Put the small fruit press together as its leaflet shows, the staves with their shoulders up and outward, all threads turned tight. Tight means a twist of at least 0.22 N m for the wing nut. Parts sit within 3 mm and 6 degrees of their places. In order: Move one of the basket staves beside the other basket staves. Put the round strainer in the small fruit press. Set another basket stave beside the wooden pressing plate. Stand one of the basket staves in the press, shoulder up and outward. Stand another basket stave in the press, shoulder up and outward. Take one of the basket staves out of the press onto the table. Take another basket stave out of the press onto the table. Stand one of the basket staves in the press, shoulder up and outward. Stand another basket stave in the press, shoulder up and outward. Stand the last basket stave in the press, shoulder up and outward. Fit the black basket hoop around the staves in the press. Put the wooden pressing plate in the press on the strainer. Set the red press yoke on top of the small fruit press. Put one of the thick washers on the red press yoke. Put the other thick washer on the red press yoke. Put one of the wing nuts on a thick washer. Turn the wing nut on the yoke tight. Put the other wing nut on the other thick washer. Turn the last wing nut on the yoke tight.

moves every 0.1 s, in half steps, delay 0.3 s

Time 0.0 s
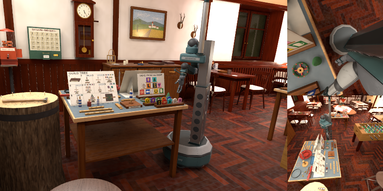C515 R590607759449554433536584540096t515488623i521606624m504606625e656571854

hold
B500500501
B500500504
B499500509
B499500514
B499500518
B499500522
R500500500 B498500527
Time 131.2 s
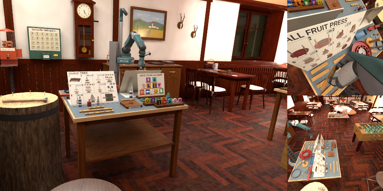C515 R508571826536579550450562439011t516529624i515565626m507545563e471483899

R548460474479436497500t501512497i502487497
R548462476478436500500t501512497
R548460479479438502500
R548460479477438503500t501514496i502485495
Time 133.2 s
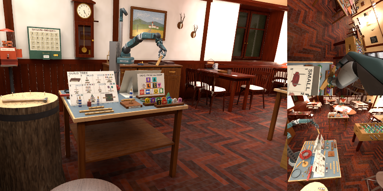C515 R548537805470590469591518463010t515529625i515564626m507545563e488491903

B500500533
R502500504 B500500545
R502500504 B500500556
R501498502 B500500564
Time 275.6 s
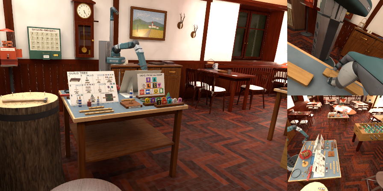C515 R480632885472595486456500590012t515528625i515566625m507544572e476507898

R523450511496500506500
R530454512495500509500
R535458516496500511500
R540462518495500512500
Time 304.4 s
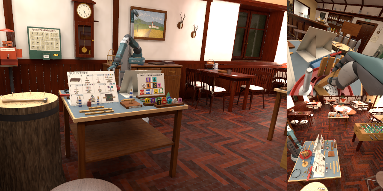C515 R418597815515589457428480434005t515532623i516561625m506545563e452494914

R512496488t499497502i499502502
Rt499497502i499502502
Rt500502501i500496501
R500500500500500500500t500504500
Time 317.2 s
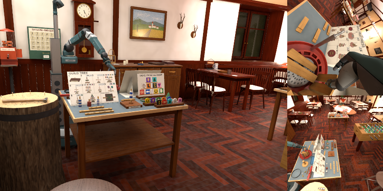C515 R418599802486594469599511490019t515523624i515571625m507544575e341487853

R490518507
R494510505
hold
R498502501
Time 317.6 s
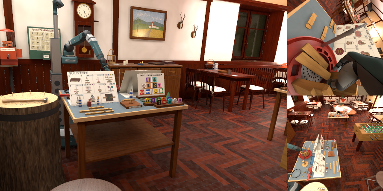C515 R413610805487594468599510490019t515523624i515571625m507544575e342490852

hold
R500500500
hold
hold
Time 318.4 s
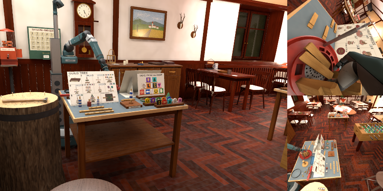C515 R413611805487594468599510490019t515523624i515571625m507544575e343490852

R505510502498500496500
R505508502497498495500
R504510503
R503512501499500498500
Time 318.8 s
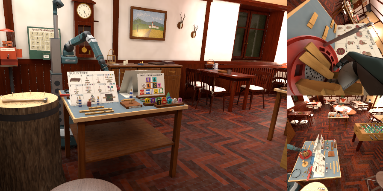C515 R413612806489594467599508490019t515523624i515571625m507544575e343491852

R502512499499500498500
R500512500
R501510502
R501510502
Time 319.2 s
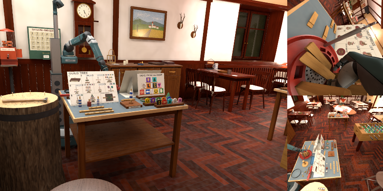C515 R414615806491594466599506490019t515523624i515571625m507544575e344493852

R500512500
R500512500
R500508500
R500504500
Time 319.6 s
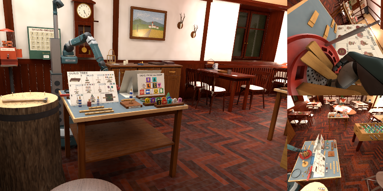C515 R414617806491594466599505490019t515523624i515571625m507544575e345495852

hold
hold
hold
Rt501504500i500495500
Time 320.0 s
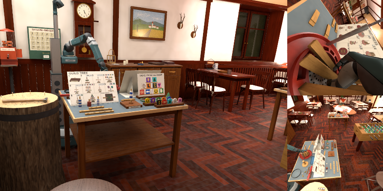C515 R414619806491594466599506490019t515523624i515571625m507544575e345496851

hold
Rt500504500i500495500
Rt500504500i500495500
Ri500495500
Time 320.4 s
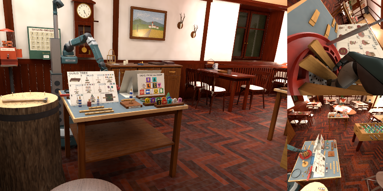C515 R414619806491594466599506490017t515524624i515569625m507544575e345496851

Rt500503500i500495500
Rt500501500i500494500
Rt501504499i501495498m500500499
R500498500t501506499i501494498m500500497
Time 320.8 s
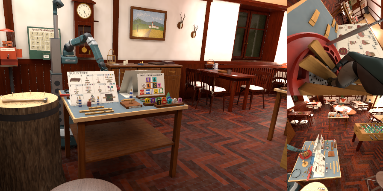C515 R414619806491594466599505490010t515528624i515563626m507544575e345496851

R500486500t501508498i501493498
R500470500m500500497
R500460500t500504499m500500497
R498458501t500503500i501497499m500500497
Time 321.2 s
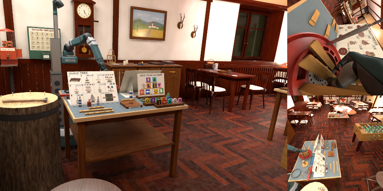C515 R414618806491594466599505490005t515531624i516559624m507544573e345495852

R500452500t499497502i499502502m500500503
R500466500t499499502i499501502
Rt499501501i499500501
Rt500504501i501495500
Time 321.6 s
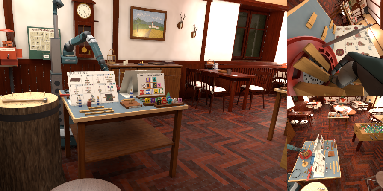C515 R414609806492594466599505490000t516537623i517553624m507544570e342488853

R500500500t500505500
Rt500505500
hold
Rt501509497i501490497m500500499
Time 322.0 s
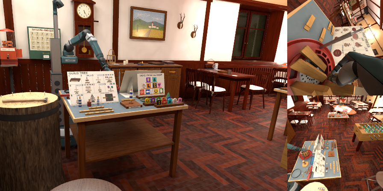C515 R414607806491594466599505490000t515537625i516554626m507544574e342487854

Rt502516494i503483493m500500497
Rt502517494i503483493
R502500508t502514495i503486494
R505502524498498496500t501506497i501495498m500500501
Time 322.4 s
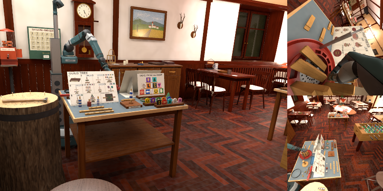C515 R414606806491594466599505490000t515540624i517551625m507544573e342487854

R506504539499496494500t500495499i499507500m500500503
R506504544500496496500t499491500i497511501
R504504540500496496500t500489500i498513500
R506504539500496496500
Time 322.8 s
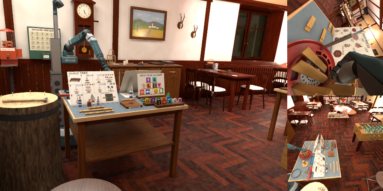C515 R415607809494594465600504491000t515541624i519551626m507544572e342486856

R505504542500496496500t500493501i498507500
R505502542499496494500t500496500
R502504541499496494500t500495500i499505500
R502504541500496496500
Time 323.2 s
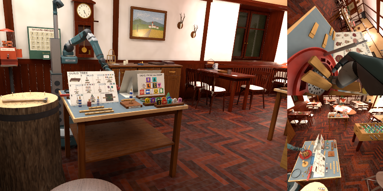C515 R416608818498594465600500494008t515530624i516563625m507544574e343485859

R502504537500496496500t500496500i500505500
R502502530500496496500
R501502524t500497500i500503500
R502502517
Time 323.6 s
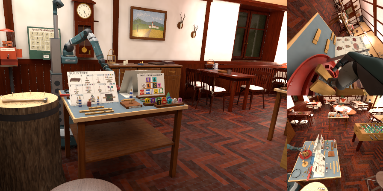C515 R417608827503594465600496497016t515526624i515568626m507544574e344484863

R501502511500498500500
R501500506
hold
Ri500499500
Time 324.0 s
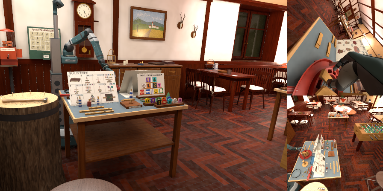C515 R417609831505594465600494499020t515523624i515572626m507544574e345484864

hold
hold
R500502500501502497500
R500508500
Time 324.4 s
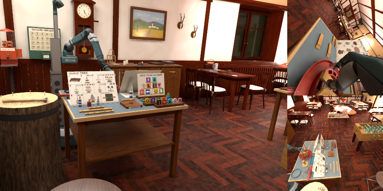C515 R417609832505594465600494500020t515522624i515572626m507544574e345484864

R500510500501502497500
R500510500500504496500
R498512501502504495500
R498512501
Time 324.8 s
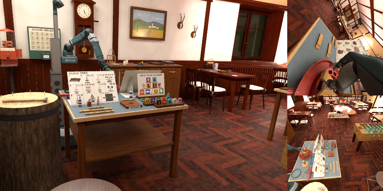C515 R417610832506594465600493499020t515522624i515571626m507544574e345485864

R500512500
R502512499
R500512500
R500510500502502499500
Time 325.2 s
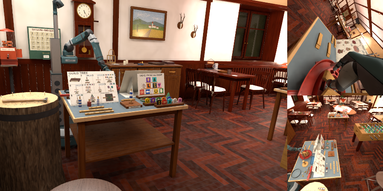C515 R417612832508594466599491496020t515522624i515571626m507544574e346487864

R500510500
R499512498
R500512500
R500510500
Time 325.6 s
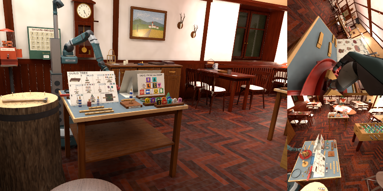C515 R417615832508594467599490496020t515522624i515571626m507544574e347489863

hold
hold
hold
Rt501504501i500494500
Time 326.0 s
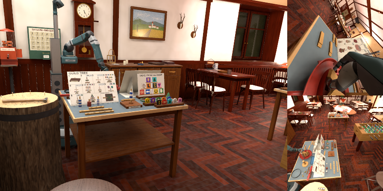C515 R417617832508594467599490495020t515522624i515571626m507544574e348490863

hold
Ri500494500
Rt500505500i500494500
Rt500502499i500498499
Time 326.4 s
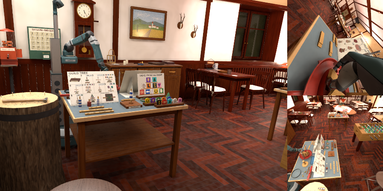C515 R417617832508594467599490495018t515524624i515569626m507544574e348490863

Rt500508498i501492498m500500499
Rt501513496i502487495m500500497
Rt501517496i502484495
R500494500t501516496m500500497
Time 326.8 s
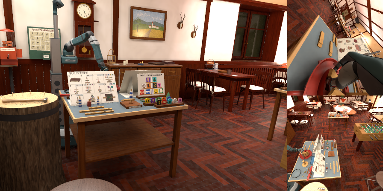C515 R417617832508594467599490495014t515526625i515565626m507544574e348490863

R500482500m500500497
R498470501m500500497
R499464503m500500497
R501460506500498500500
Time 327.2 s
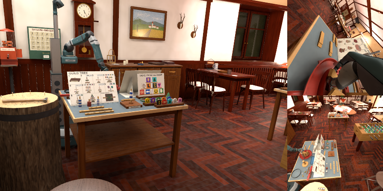C515 R417616832508594467599490495011t515528624i515564625m507544571e348489863

R503456514500496500500m500500497
R503454519500496500500
R502458517
R500470513500498500500m500500497
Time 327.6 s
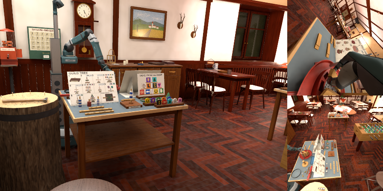C515 R417608833508594467599490496011t515528624i515564625m507544568e344482865

R503482510
R503492505500498500500
R501496502
hold
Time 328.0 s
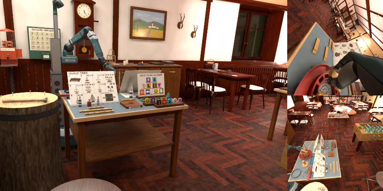C515 R417600836509594467599490498011t515528624i515564625m507544564e341477868

R500498500
hold
hold
R500474500
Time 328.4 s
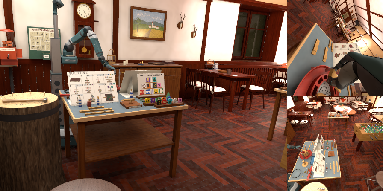C515 R417600837509594467599490499011t515528624i515564625m507544563e341477868

R497444499
R484420499501502502500
R468410498503504501500
R442422500504506503500
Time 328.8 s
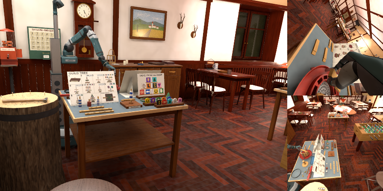C515 R418596837509594467599490499011t515528624i515564625m507544563e338473869

R420442501502508504500
R405468502501510502500
R397488504501510502500
R394500506502510504500
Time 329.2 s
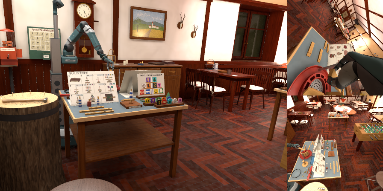C515 R408579837507594468599491495011t515528624i515564625m507544563e324459873

R392504507504512503500
R391508505503514501500
R394510497501516502500
R399510476502520504500
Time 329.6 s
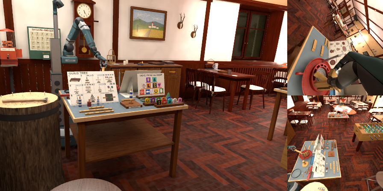C515 R387576838504595468599492488011t515528624i515564625m507544563e312452876

R409510451502524504500
R425512425502528504500
R440512409504530503500
R445516402503530501500
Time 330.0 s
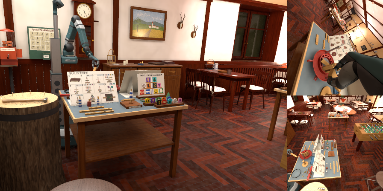C515 R365578835500595470597493475011t515528624i515564625m507544563e304449875

R443520403501530502500
R435528409501528502500
R426534418501528502500
R418540429500528500500
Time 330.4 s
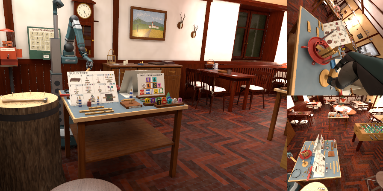C515 R353581818493596473589494455011t515528624i515564625m507544563e304451866

R414546440500528500500
R413552449500526500500
R410556457501526502500
R409556465501526502500
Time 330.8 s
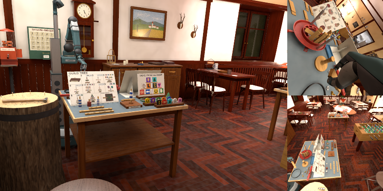C515 R338589802487596477578495438011t515528624i515564625m507544563e303457854

R412554470501524502500
R424544477500520500500
R443534484500516500500
R464520491
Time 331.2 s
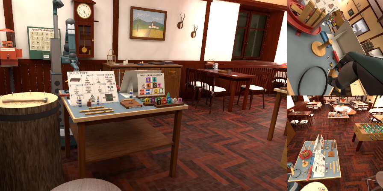C515 R320600794483597481565496424011t515528624i515564625m507544563e299464841

hold
hold
hold
hold
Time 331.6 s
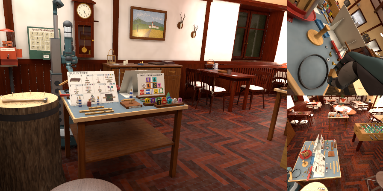C515 R311606791481597483558497418011t515528624i515564625m507544563e296468836

R500500500500500500500
B503500500
B512500500
B525500500
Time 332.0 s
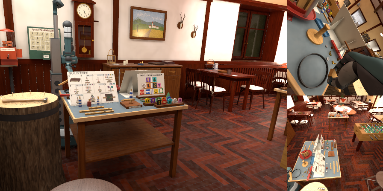C515 R310606791481597483558497418011t515528624i515564625m507544563e296468836

B538500499
B549500499
B557500499
B561500500
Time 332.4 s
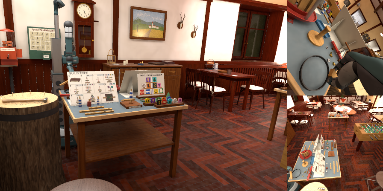C515 R317606794481597483558497418011t515528624i515564625m507544563e305468840

B563500499
B562500499
B557500499
B549500499
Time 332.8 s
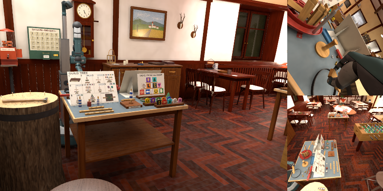C515 R339606805481597483557497418011t515528624i515564625m507544563e328468851

Rt500515495m500501499 B539500499
B527500500
B513500500
hold
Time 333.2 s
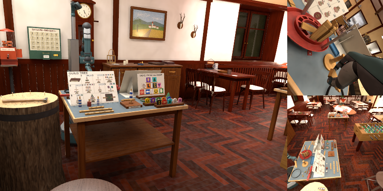C515 R360606815481597483557497418011t515528624i515564625m507544563e347468860

hold
hold
hold
hold
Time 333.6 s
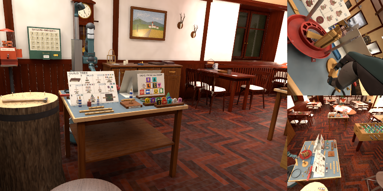C515 R364606817481597483557497418012t515528624i515564625m507545562e350468862

hold
R503526501
R506550504500498500500
R504556504
